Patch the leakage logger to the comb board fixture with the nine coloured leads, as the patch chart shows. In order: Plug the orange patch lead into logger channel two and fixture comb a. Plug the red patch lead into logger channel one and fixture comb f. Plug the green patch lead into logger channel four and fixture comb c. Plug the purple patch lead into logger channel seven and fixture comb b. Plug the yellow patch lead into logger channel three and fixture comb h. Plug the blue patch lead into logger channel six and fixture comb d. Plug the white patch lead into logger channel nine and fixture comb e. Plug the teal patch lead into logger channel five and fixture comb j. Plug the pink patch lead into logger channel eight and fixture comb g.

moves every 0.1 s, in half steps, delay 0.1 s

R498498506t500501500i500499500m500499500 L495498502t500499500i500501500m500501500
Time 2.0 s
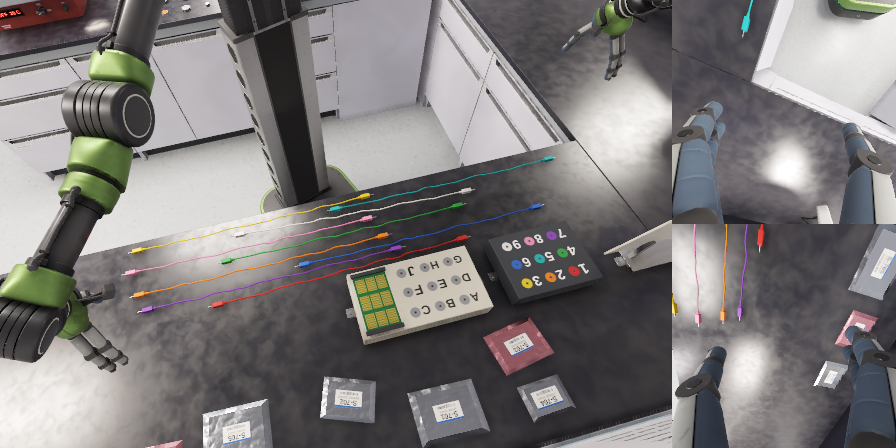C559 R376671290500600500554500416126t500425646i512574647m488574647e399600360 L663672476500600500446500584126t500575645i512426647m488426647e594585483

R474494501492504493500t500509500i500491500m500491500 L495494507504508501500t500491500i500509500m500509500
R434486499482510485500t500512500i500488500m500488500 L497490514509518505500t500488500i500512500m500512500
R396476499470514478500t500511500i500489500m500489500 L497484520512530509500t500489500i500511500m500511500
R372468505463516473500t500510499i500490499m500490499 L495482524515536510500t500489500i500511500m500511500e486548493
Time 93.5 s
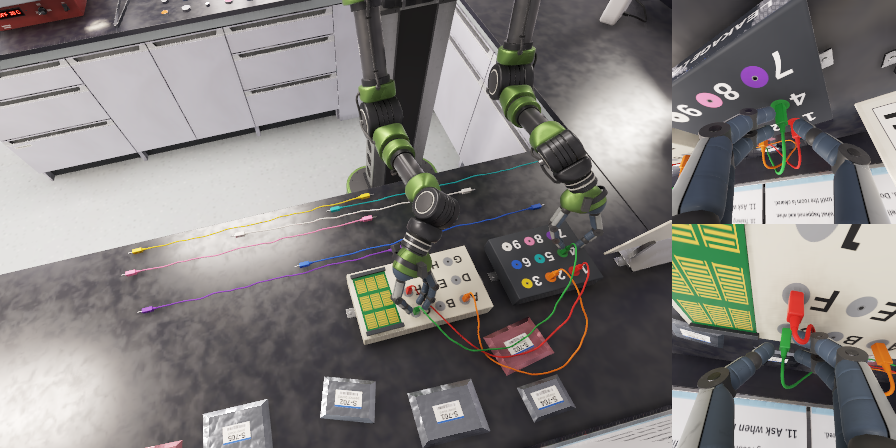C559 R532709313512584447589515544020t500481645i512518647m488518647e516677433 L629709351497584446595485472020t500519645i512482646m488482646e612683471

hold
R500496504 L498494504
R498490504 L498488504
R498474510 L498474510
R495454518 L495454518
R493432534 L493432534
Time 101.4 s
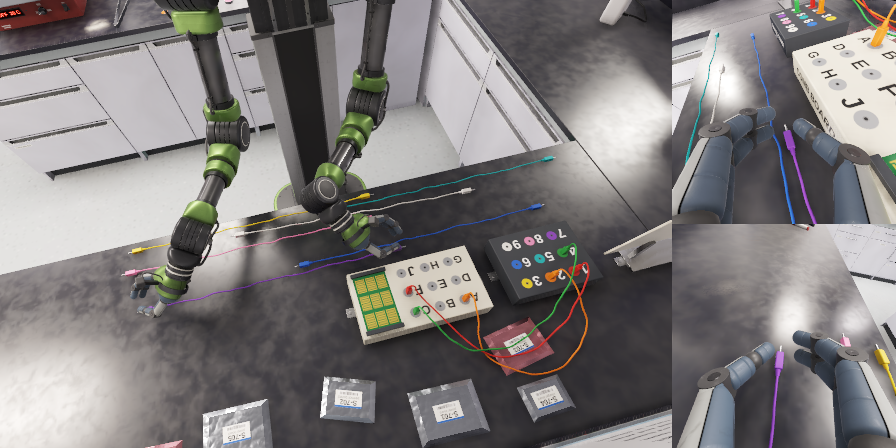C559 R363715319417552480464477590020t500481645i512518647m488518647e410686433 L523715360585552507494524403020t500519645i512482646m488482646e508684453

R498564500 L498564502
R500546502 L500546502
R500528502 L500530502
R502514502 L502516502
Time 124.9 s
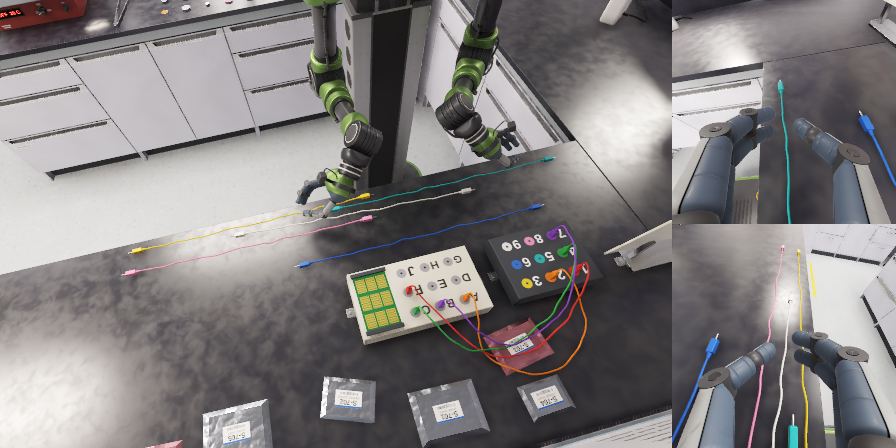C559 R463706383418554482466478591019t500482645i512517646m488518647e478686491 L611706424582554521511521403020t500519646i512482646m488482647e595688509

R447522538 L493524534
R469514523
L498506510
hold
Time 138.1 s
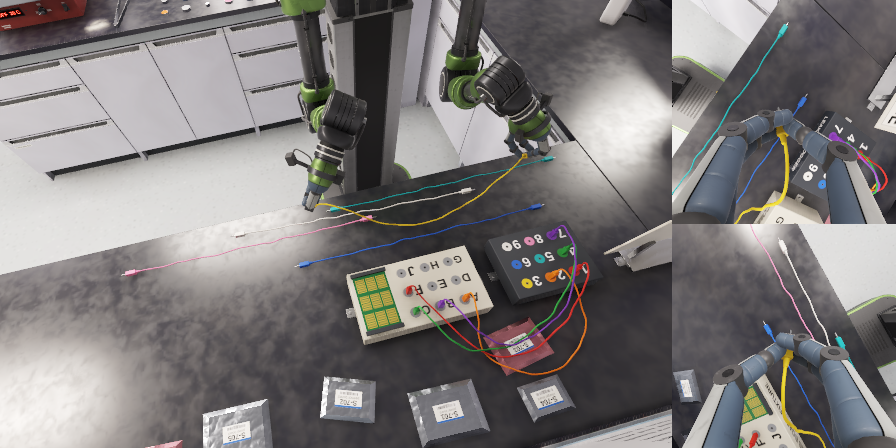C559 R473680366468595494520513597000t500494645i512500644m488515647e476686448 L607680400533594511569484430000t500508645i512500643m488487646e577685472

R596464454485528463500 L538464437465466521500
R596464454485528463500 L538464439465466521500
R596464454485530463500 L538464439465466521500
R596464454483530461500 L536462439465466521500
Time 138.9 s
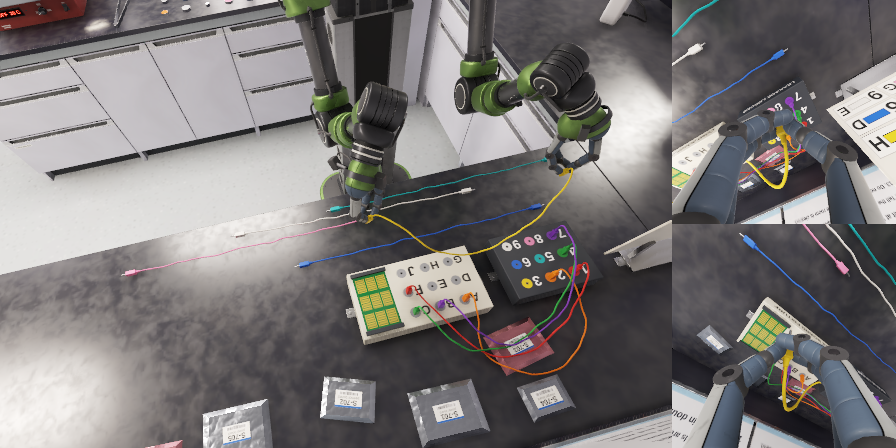C559 R505669350505598483556512582000t500494645i512500644m488515647e488678429 L619668379511598483593484468000t500508645i512500643m488487646e585678453

R592474446489524468500 L523474427473472519500
R587488433497520476500 L503488414483478515500
R581502421503514484500 L482500395494484512500
R576516407510508494500 L461514380506492506500
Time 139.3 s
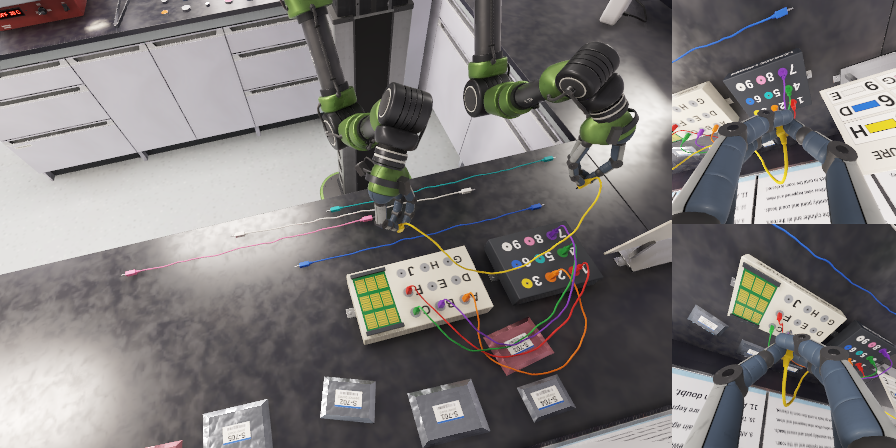C559 R523665339521595476569504572000t500494645i512500644m488515647e495671420 L623664365504595469599492487000t500508645i512500643m488487646e589672443

R570524399514502501500t500515492i500492495m500480490 L449522370512496504500
R568528395516500503500t500518490i500489494m500477489 L443528366516500503500t500487494i500505497m500521490
R568530395516500503500t500521487i500487492m500475487 L439530366516500505500t500484492i500508496m500523488
R568530401516500503500t500523486i500485491m500472486 L439530368516500505500t500481489i500510494m500526486
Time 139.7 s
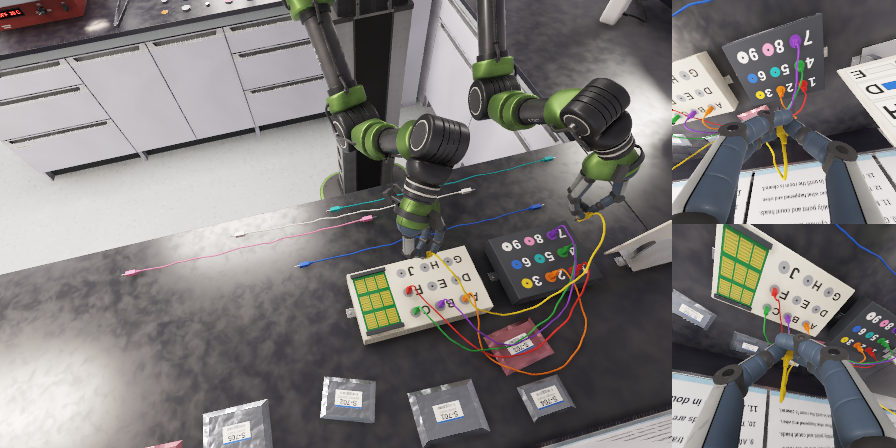C559 R533668325520596482570499571000t500495644i512500644m488515647e501663411 L617668346502597474599495490000t500507645i512501643m488487646e587664433

R564534410514500503500t500526484i500483490m500470484 L443532378514500505500t500478487i500512493m500528484
R548540444506500502500t500526483i500483489m500468483 L450540404506500500500t500475485i500513491m500530482
R531552487496500500500 L458550436496500498500t500475484i500514491m500532481
R506566542482498495500 L471566481482500495500t500475485
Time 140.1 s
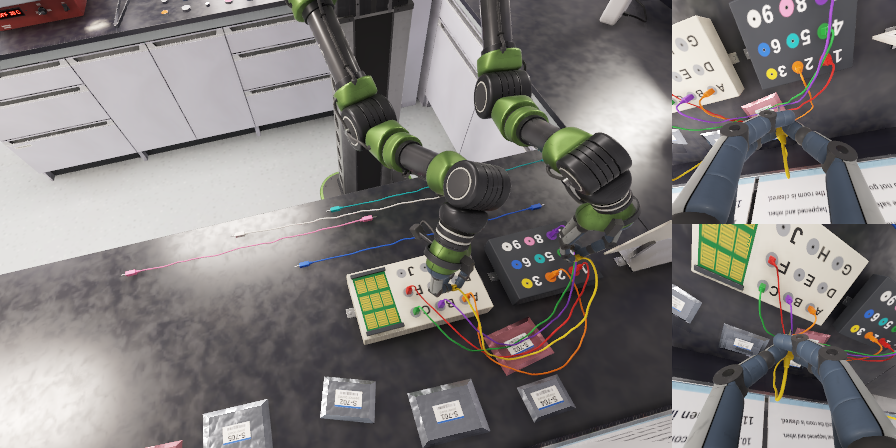C559 R544674310519598490571494570000t500496644i512497643m488515647e507648400 L608673325500599483599499490000t500506644i512503642m488487646e583648418

R489576586472498493500t500524485i500486491m500470484 L479574513472502495500
R475582615464500491500t500519490i500490494m500474487 L485582537464502493500t500480489i500509495m500529484
R471582629462500491500t500513494i500494497m500478490 L488582546460500490500t500485493i500505497m500524487
R469580629460500490500t500514493i500493496 L488580548458500490500t500491497i500501500m500520491
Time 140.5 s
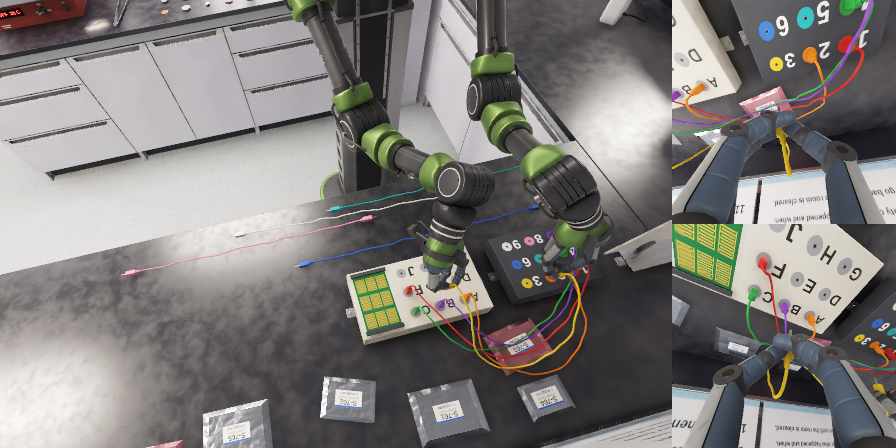C559 R544687321522594475570502571000t500495644i512498643m488515647e500670420 L604686324503595469599493490000t500506644i512503641m488487646e580661429

R469576619462500491500t500518490i500490494m500475488 L488576546460500490500t500492497i500501500m500519491
R474568595468500493500t500522487i500488492m500473486 L491568536468500493500i500501499
R483556569476500495500t500521488i500488493 L493558526476500495500
R490542540t500515493i500493496m500478490 L497542514
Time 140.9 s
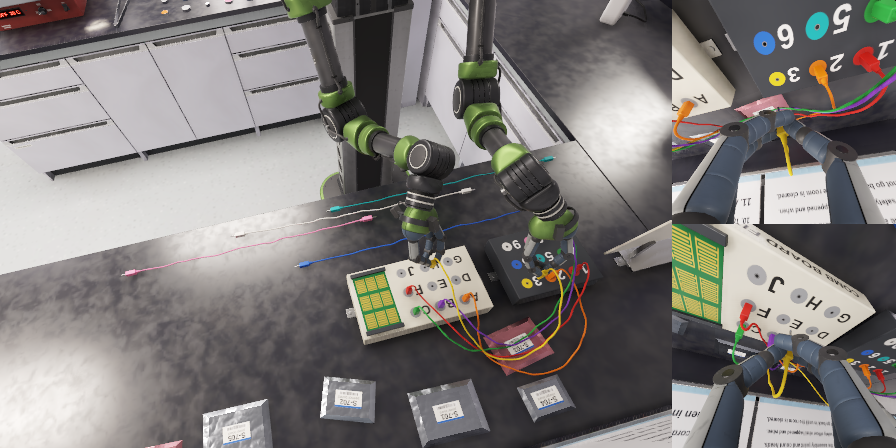C559 R539698338527587459571511570000t500495644i512498643m488515647e490682439 L602697330507587452599487492000t500508645i512502642m488488646e578672442

R497528518t500510496i500497498m500482492 L500530508
R498516506 L500516504
hold
R498502502
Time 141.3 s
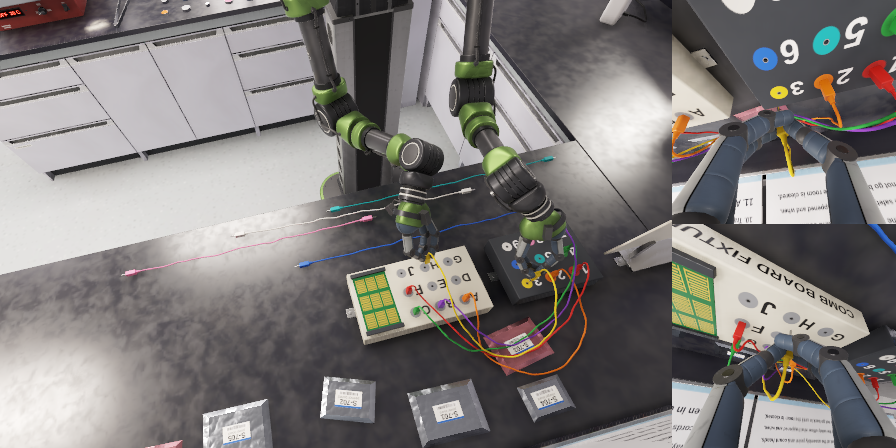C559 R538704342528584454571515569000t500494645i512499643m488514647e486685447 L602703331508584447599485492000t500508645i512502642m488488646e578675448

hold
hold
L500498502
hold
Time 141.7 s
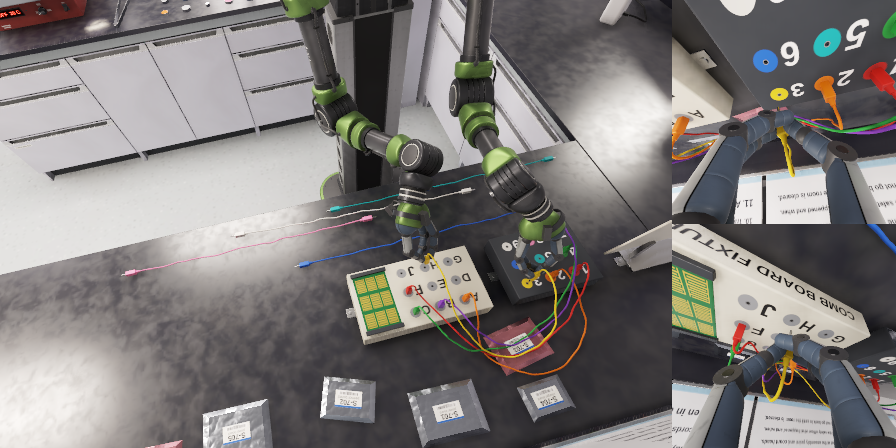C559 R538704342528584454571515569000t500494645i512499643m488514647e486685447 L602704332508584447599485492000t500508645i512502642m488488646e578675448

hold
L500496502
hold
L498496502
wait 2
R500502502500500502500 L500502502500500498500
R502504502498500506500 L500506502502500494500
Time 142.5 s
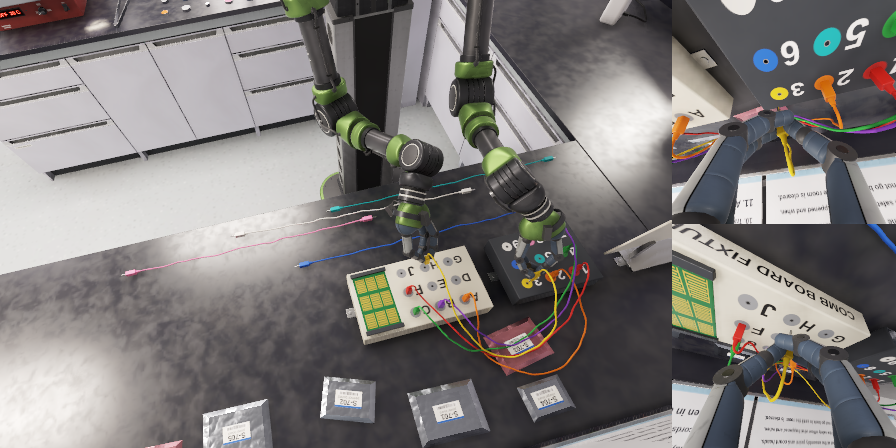C559 R538704342528584454571515569000t500494645i512499643m488514647e486685447 L602703332508584447599485492000t500508645i512502642m488488646e578675448

R504510502498500510500 L500514502504500490500
R506514502498500512500 L498518502506500488500
R504516502500500510500 L498520502506500488500
R502518502500500508500 L498518500
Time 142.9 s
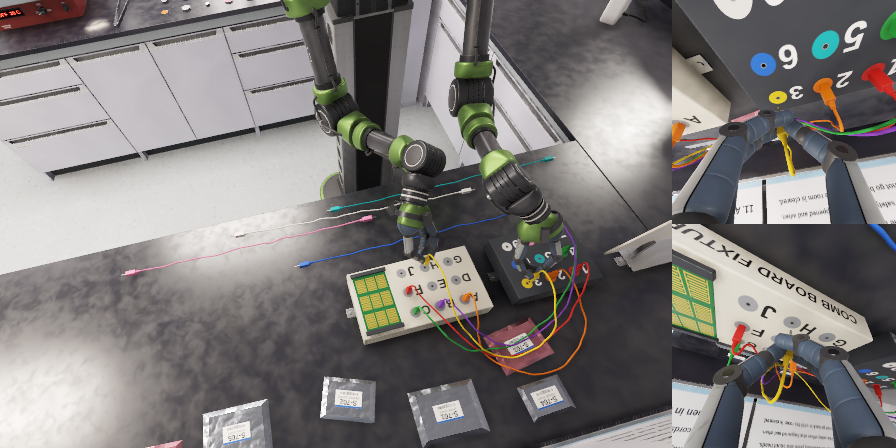C559 R538705342524585453570518569000t500494645i512499643m488514647e486684446 L602705332512585449598482492000t500508645i512502642m488488646e577675447

R500516502 L500518500
R500516502 L500516502
R500512502 L500514502
R500510502 L500510502
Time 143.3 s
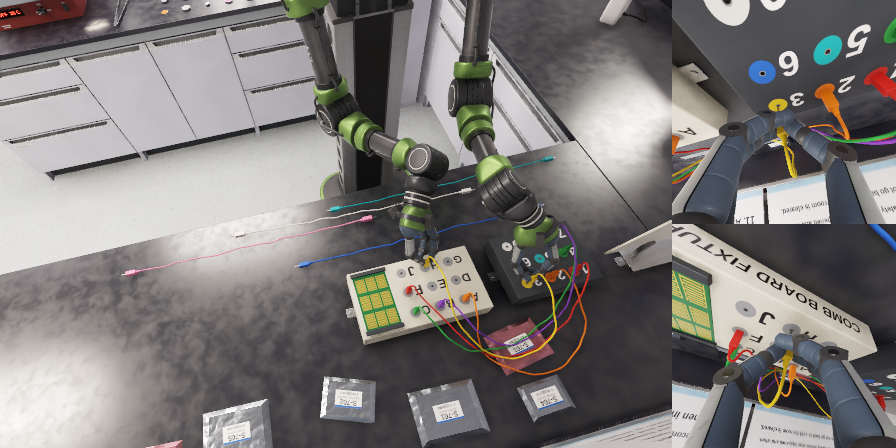C559 R539708342521586453570521569000t500494645i512499643m488514647e487684447 L602708331515585450597478492000t500508645i512502642m488488646e577675447

L500510502t500486493i500504498m500520490
Rt500513493i500494497m500481491 Lt500482491i500507497m500522489
Rt500517491i500492495m500479490 Lt500480489i500509495m500525487
Rt500520489i500489494m500476488 Lt500477487i500511493m500527485
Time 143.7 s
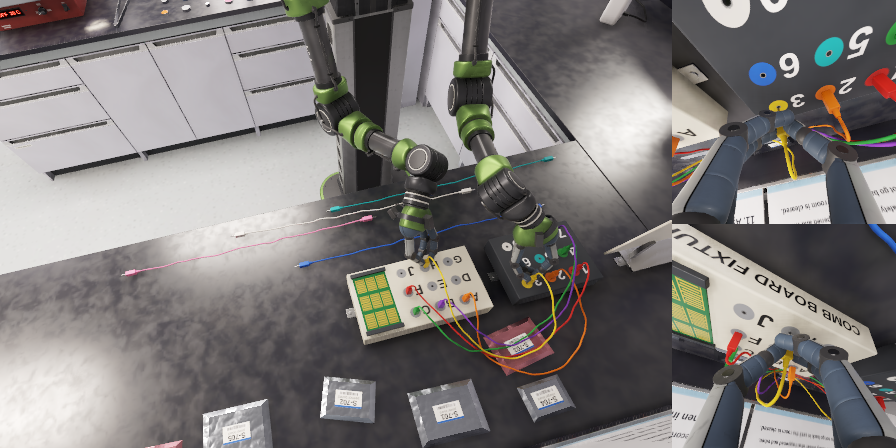C559 R539709342521586453570521569000t500494645i512499643m488514647e487684447 L602709331515585450597478492000t500508644i512502642m488488646e577675447

Rt500522487i500487492m500473486 Lt500475484i500512492m500530483
Rt500525485i500485491m500471485 Lt500474484i500513492
Rt500527482i500484490m500469483 L500506502m500531482
R500502500500500500500 L500500502
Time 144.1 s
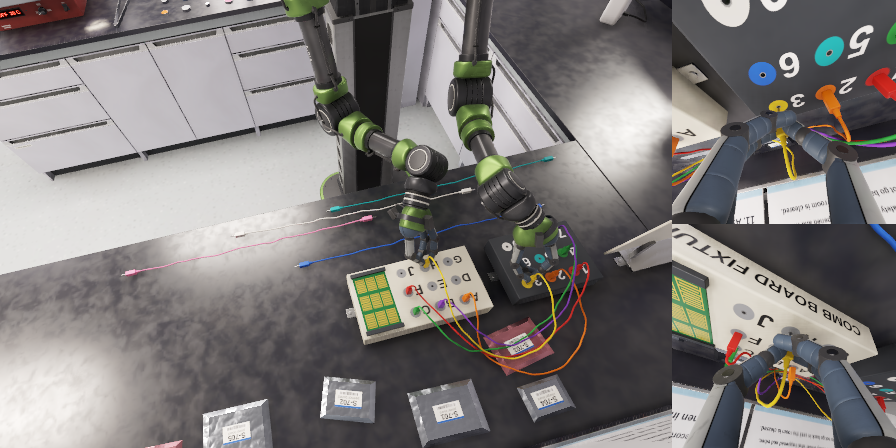C559 R539709342521586453570521569000t500495644i512497642m488515647e487684447 L602709331515585450597478492000t500507644i512504641m488488646e577675447

L500492502
Rt500526483 L500482502
L500476502
R498502504 L498474502t500479489i500508495m500528485
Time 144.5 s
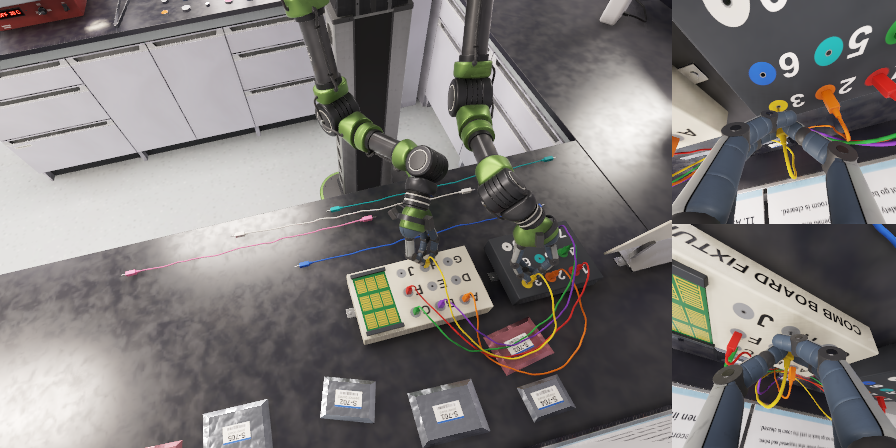C559 R539709342521585453570521569000t500496644i512497642m488515647e487684447 L602708331515586450597478492000t500507644i512504641m488488646e577675446

L498482502t500485493i500504498m500524488
Lt500491496i500499500m500519491
Lt500491497m500518492
hold
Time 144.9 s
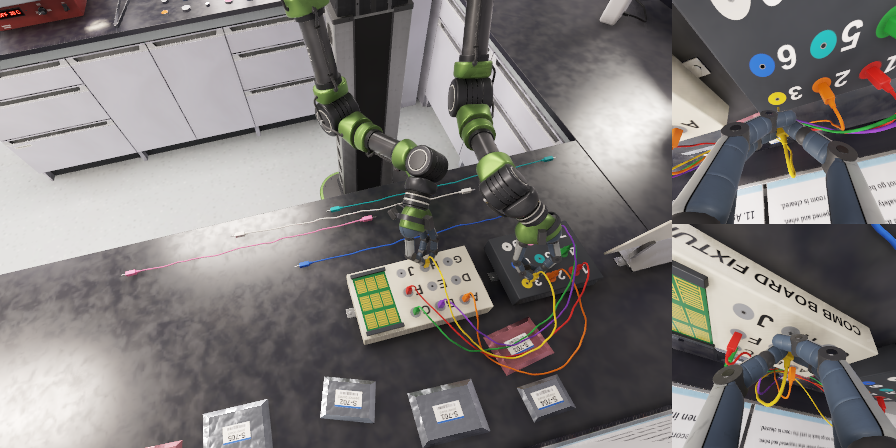C559 R539709342521585453570521569000t500496644i512497642m488515647e487684447 L602705331515585450597478492000t500508644i512503642m488488646e577674446

hold
L500500502
L500502504t500489495i500501500
L500506506
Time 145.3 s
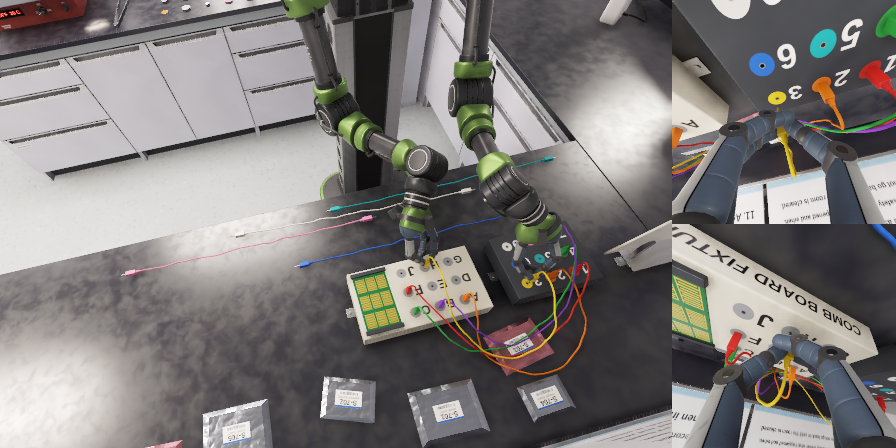C559 R539709342521585453570521569000t500496644i512497642m488515647e487684447 L602705331515585450597478492000t500508645i512502642m488488646e577674446

L502510506
Rt500525484m500468482 L502512506
L502514504
L500514504
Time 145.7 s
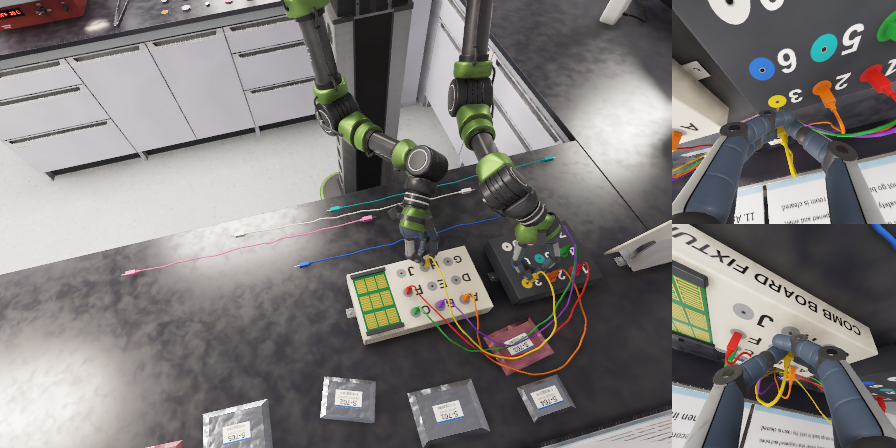C559 R539709342521585453570521569000t500496644i512497642m488515647e487684447 L602707332515585450597478492000t500508645i512502642m488488646e577675447

L500514502
L500512502
L500510500
hold
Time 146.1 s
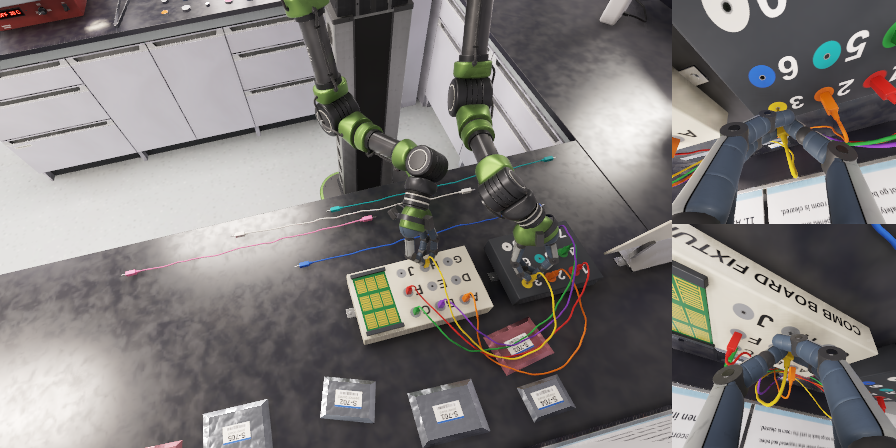C559 R539709342521585453570521569000t500496644i512497642m488515647e487684447 L602709332515586450597478492000t500508645i512502642m488488646e577675447

hold
Lt500486493i500504498m500520491
Lt500482490i500506496m500522489
Lt500479488i500508495m500525487
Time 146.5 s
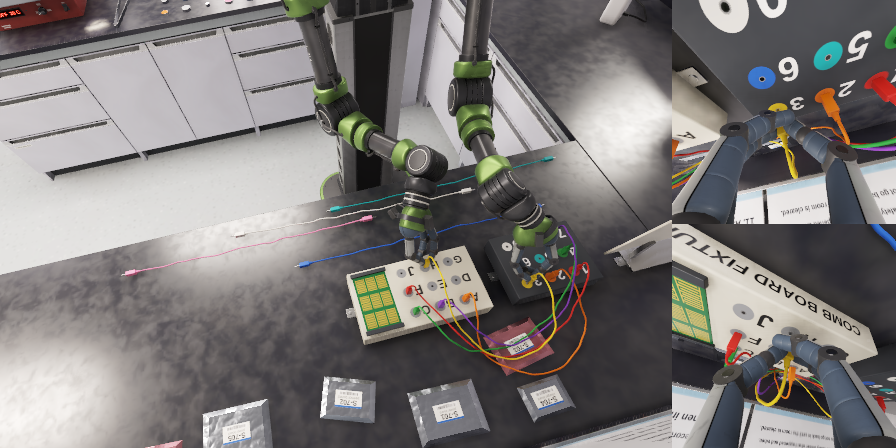C559 R539709342521585453570521569000t500496644i512497642m488515647e487684447 L602709332515585450597478492000t500508645i512503642m488488646e577675447

Lt500477487i500510494m500527486
R500504500 L500504502t500473483i500513492m500531483
R500506500 L500506502
R498512500500500498500 L500512500500500502500
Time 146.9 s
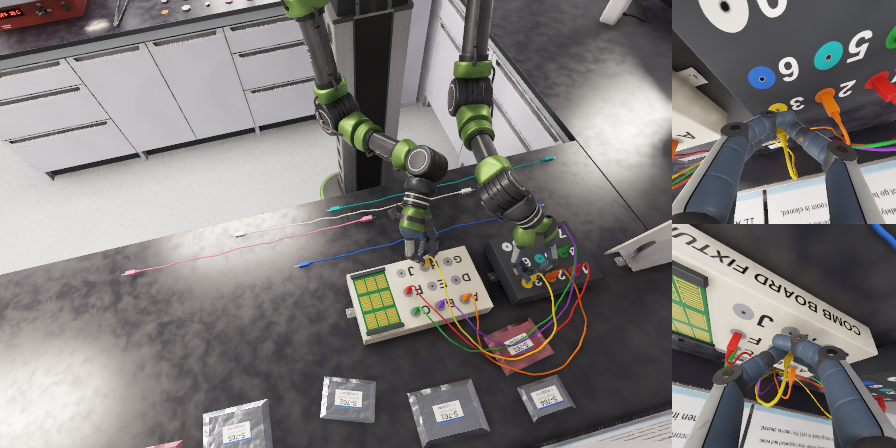C559 R539709342521585453570521569000t500496644i512497642m488515647e487684447 L602709332515585450597478492000t500507644i512504641m488488646e577675447

R498518500500500496500 L500518500
R498524500 L502522500498500504500
R498526498502500494500 L502524498
R498528498 L502528500
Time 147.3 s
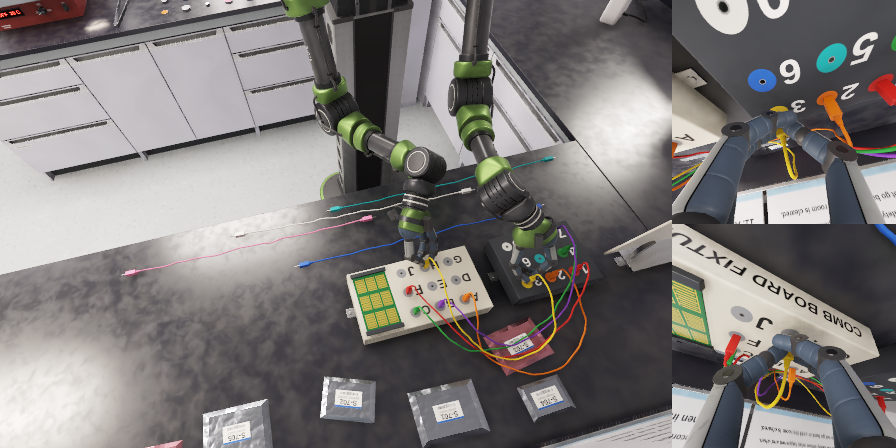C559 R539710342523585452570520569000t500496644i512497642m488515646e486685447 L602711332514585449598479492000t500506644i512504641m488487646e577675447

R498528498502500496500 L502528498500500502500
R500528498 L502528498
hold
Lt500475485m500532482
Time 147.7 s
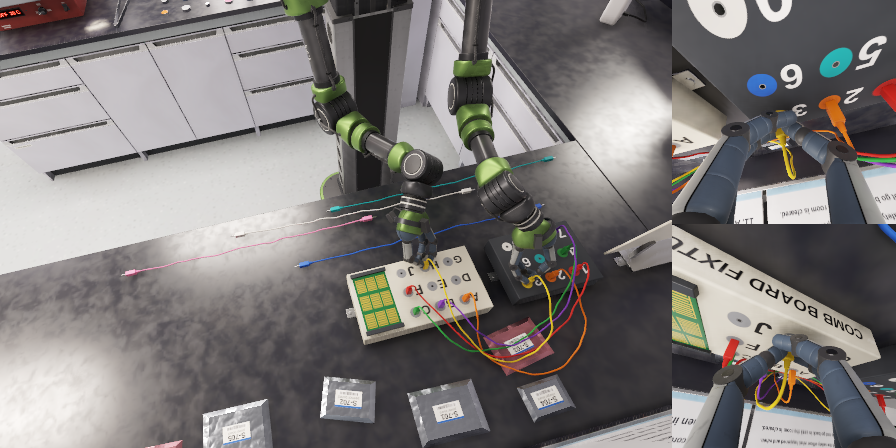C559 R539712342525584452570518569000t500496643i512497642m488515646e485685447 L602712332513584448598480492000t500506643i512504641m488487646e577675448

Rt500528480m500471486
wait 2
R502514500 L502512500
R500506502 L500506500
R500500502 L500500500
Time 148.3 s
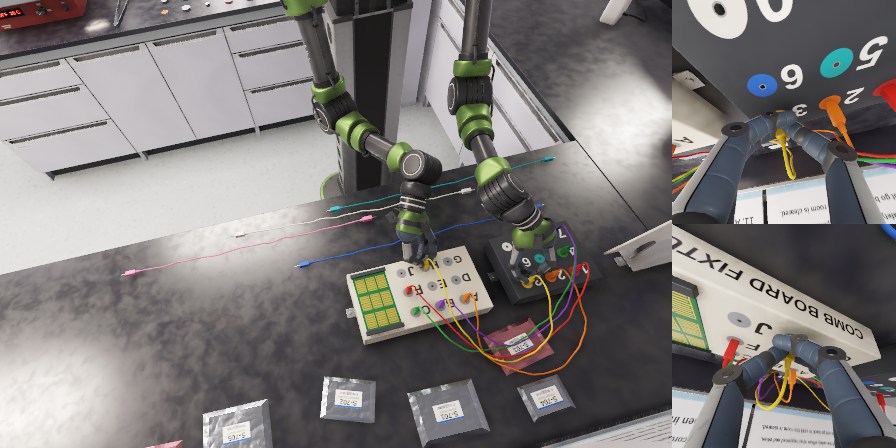C559 R539712342526584452571518569000t500497643i512497642m488515646e485685447 L602712332513584447598480492000t500506643i512505641m488487646e577675448

R500494502 L500494502
L500494502
L500494502
Rt500525483i500487491m500471486
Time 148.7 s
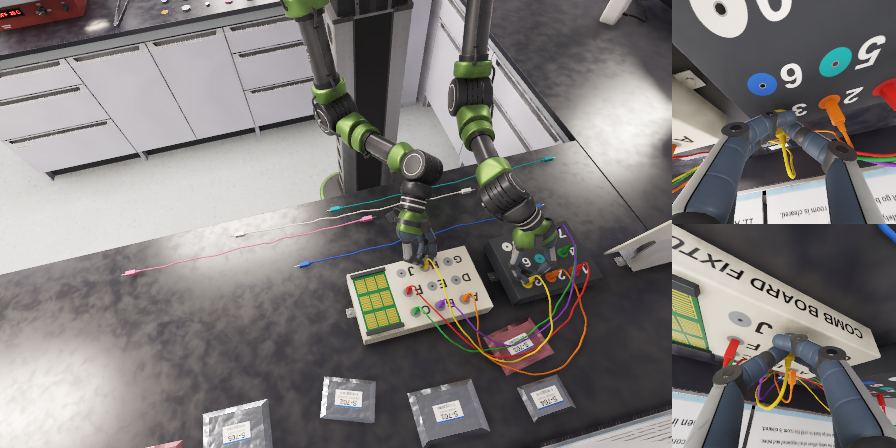C559 R538712342525585453570517569000t500497643i512497642m488516647e485685448 L602712332513585449598481492000t500506643i512504641m488487646e577676448

Rt500520488i500491495m500476490
Rt500515492i500495497m500480492
Rt500511495i500498499m500484494
Rt500506497i500498499m500492497 Lt500487493i500506496m500518492
R500500502t500501499i500499499m500499500 L500498502t500500499i500501500m500501500
Rt500499499i500500499m500501500 Lt500501500i500499500m500499500
Rt500498499i500501499m500502499 Lt500502500i500497500m500498500
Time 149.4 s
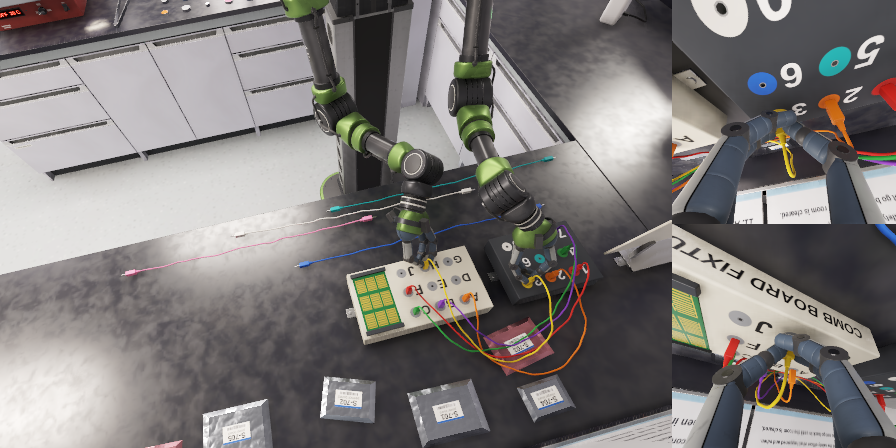C559 R539711342525585453570517569000t500494644i512499643m488517647e485685448 L602712332513585449598481492000t500508644i512504641m488485647e577676448

Rt500497500i500503500m500503500 Lt500503500i500496500m500497499
Rt500491501i500513502m500507500 Lt500507500i500487502m500494499
R500496502t500490502i500515504m500507500 L500496502500500502500t500509501i500484504m500493500
R502490502500500498500t500491502i500515504m500503500 L498490502498500504500i500484505m500495500
R502484504500500496500t500494501i500510502m500498499 L498482500498500506500t500505501i500489504m500500501
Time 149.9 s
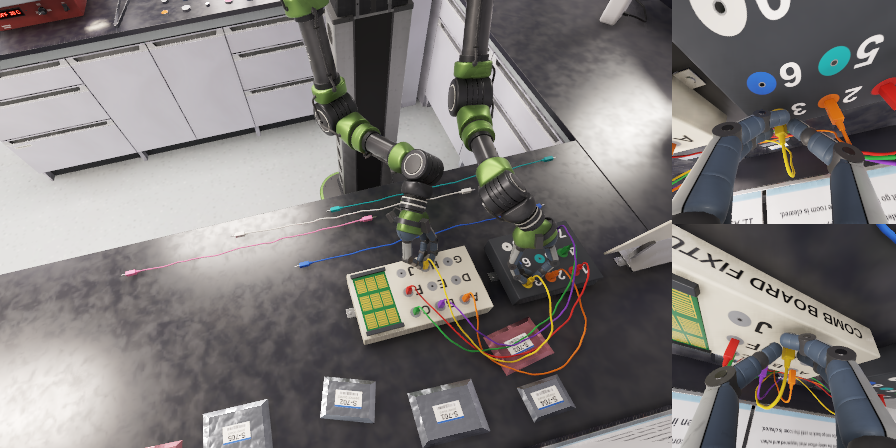C559 R539711342525585453570518569014t500486644i512510645m488524647e485685448 L602712332512585449598481492013t500515644i512492643m488479646e577676448

R504480504502500494500m500494499 L498478500498500508500m500504501
R502482504i500503501m500495500 L498480500498500506500i500496501m500504500
R502486502 L498486500
R500494502500500498500 L498492500498500502500
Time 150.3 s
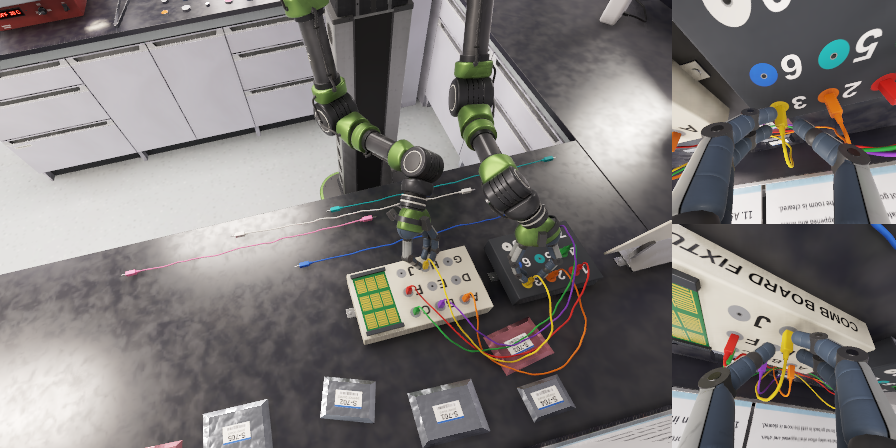C559 R539709342527584454571515569020t500482645i512517646m488520646e486685447 L602709331510585448598484492019t500519645i512484646m488481647e578675448

Rm500499500
L500496502
R500498502
hold
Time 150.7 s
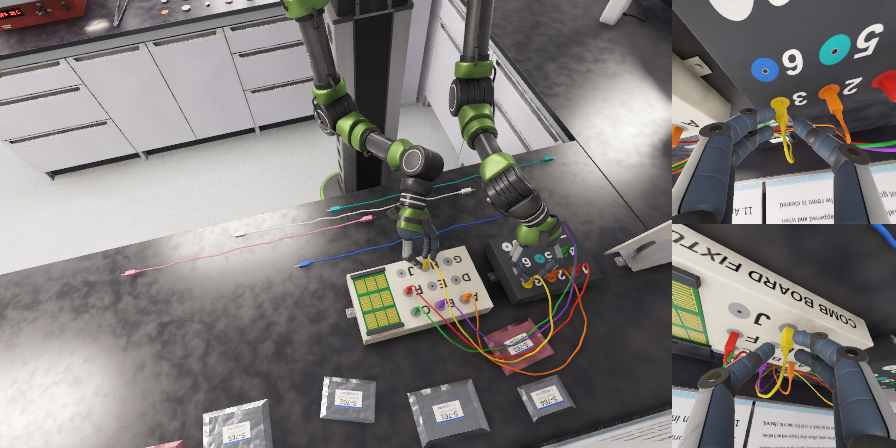C559 R539708342528584454571515569020t500481645i512518647m488518647e486685447 L602708331509584447599485493020t500519645i512482646m488482646e578675448

hold
R500492504 L500494504
R498484508 L498484508
R495464516 L495464516
R493444526 L493444526
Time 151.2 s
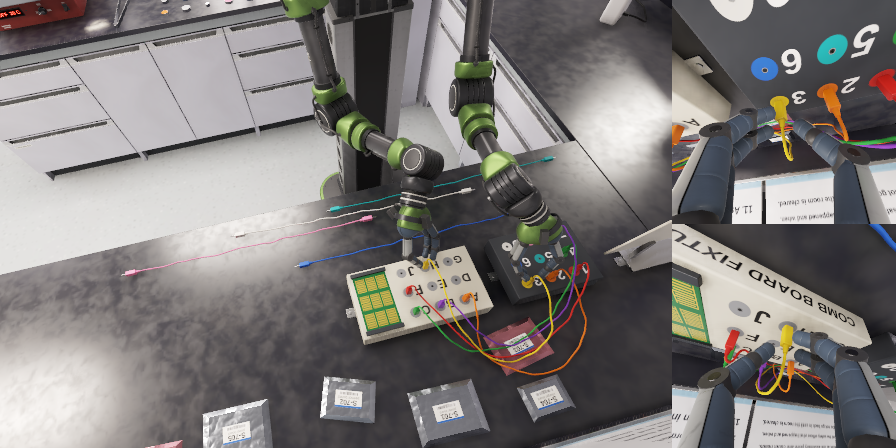C559 R539707343528584454571515569020t500481645i512518647m488518647e486685447 L602707332509584447599485493020t500519645i512482646m488482646e578676448

R490422542 L490422542
R486410557500498502500 L488410560502502500500
R479412565502496504500 L487412572506504496500
R469424565506494510500 L489424574510508494500
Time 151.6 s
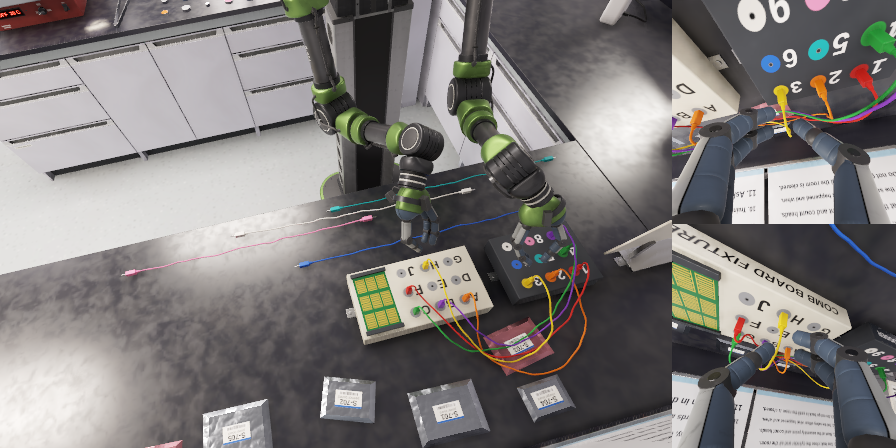C559 R538695349528584454571515569020t500481645i512518647m488518647e485685449 L600695338509584447599485492020t500519645i512482646m488482646e577677451

R462450549509488518500 L495450566518514489500
R457472528513482527500 L506472554525520483500
R454494510515478535500 L512494543531524479500
R452504500517476539500 L517506537535526477500
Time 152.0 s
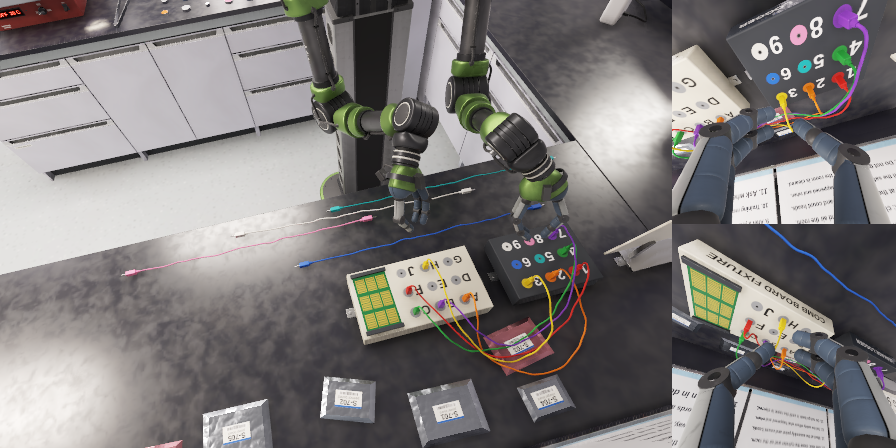C559 R531687356522589460564518575020t500481645i512518647m488518647e484686450 L600687348510589455596480483020t500519645i512482646m488482646e577679454

R450510496517476539500 L519510533537528475500
R448510496517476539500 L519510533537528475500
R448510496516476541500 L519512533537530475500
R448510496516474541500 L519512533537530475500
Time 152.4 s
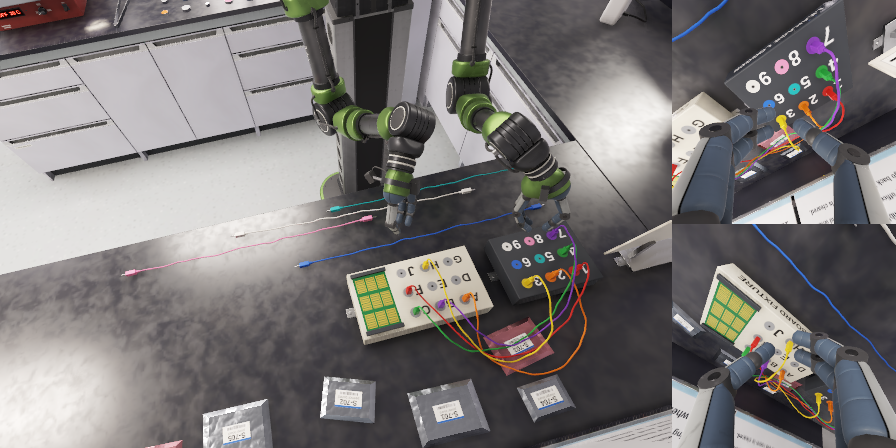C559 R522689356504596471546524585020t500481645i512518647m488518647e485685447 L603689355518595474588473461020t500519645i512482646m488482646e577679454

R448512496516474541500 L519514533537530475500
R448512496516474541500 L519514533537528475500
R448514496517476539500 L519514533535528475500
R450514496517476539500 L519512533535528475500
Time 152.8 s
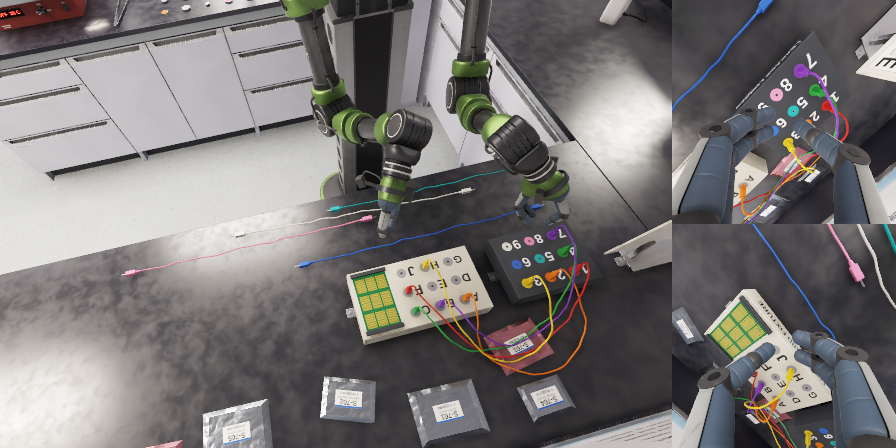C559 R514691355488597478530524592020t500481645i512518647m488518647e485685446 L606691359526596488578472444020t500519645i512482646m488482646e577679454

R450514496518474539500 L519512533535530475500
R450512496518474541500 L519512533537530475500
R448514496516474541500 L517514533537530475500
R450514496516474541500 L517514533537528475500
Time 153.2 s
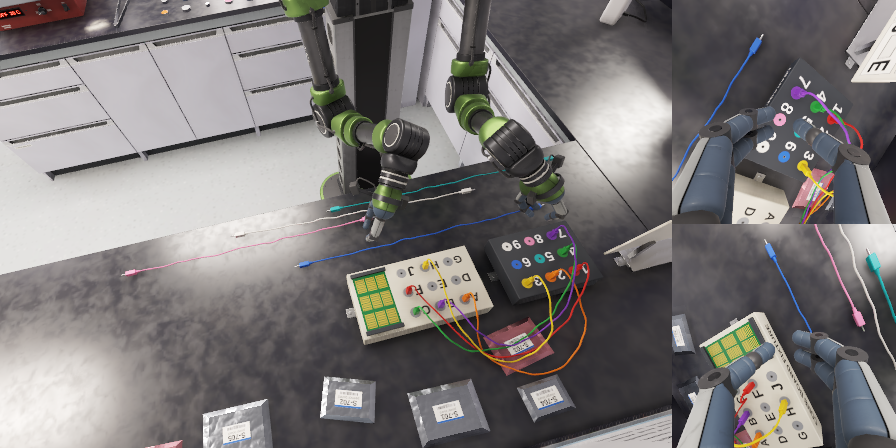C559 R505694354467593485509519598020t500481645i512518647m488518647e484684445 L610694365540592504562476425020t500519645i512482646m488482646e577680457

R448514498516474541500 L519514533537528475500
R450514498516476541500 L519514533537528475500
R448514498517476539500 L519516535537530475500
R450514498517476539500 L519516535535530475500
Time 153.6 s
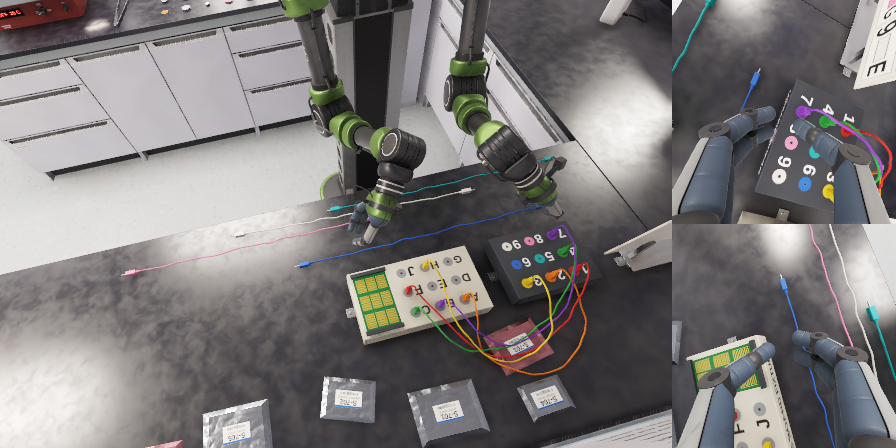C559 R497696353451586487494511599020t500481645i512518647m488518647e483685446 L613696370551585514548485414020t500519645i512482646m488482646e577681459

R448514498517474539500 L519516535535530475500
R448514498516474541500 L519514535535530475500
R448516498516474541500 L517514535537530475500
R448516498516474541500 L517516535537528475500
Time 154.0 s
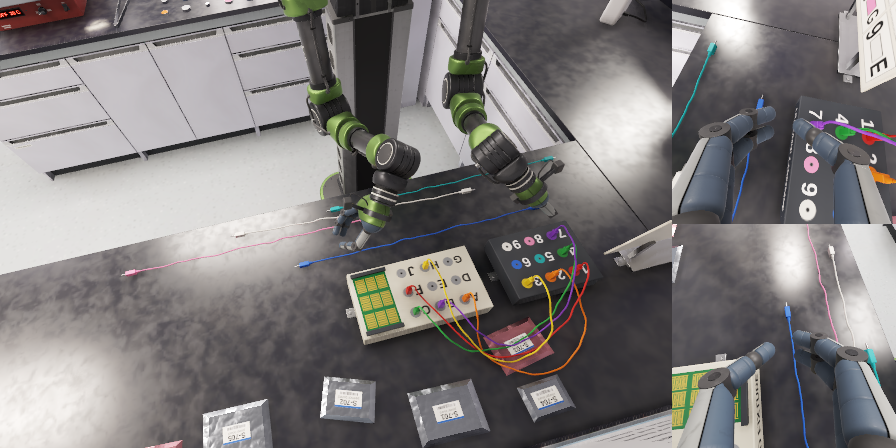C559 R489698352435575487479499598020t500481645i512518647m488518647e482685448 L616698376565574520531498405020t500519645i512482646m488482646e576683463

R448516498517476539500 L519516535537528475500
R446520498517476539500 L519522535535528475500
R442532498515480533500 L520532539531524479500
R438548498511482526500 L522550543525520483500
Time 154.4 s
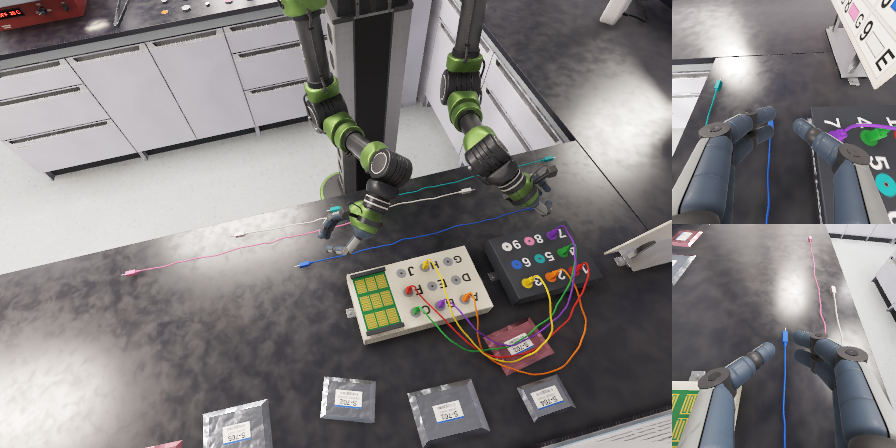C559 R479701351421558483467483593020t500481645i512518647m488518647e478687452 L620702382578558522515516403020t500519645i512482646m488482646e576685471

R434568497507488518500 L526566545516514489500
R436576497504492510500 L526576543510508492500
R446570498 L521568535
R462552499 L515554527
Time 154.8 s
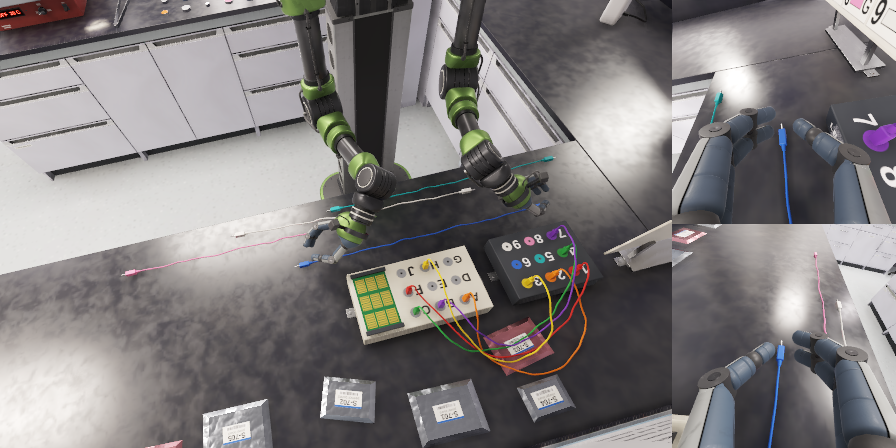C559 R470711350417553480464477590020t500481645i512518647m488518647e475687456 L623711388583552522511523403020t500519645i512482646m488482646e577687478

R478532499 L507532516
R488516502500500500500
L502506504
hold
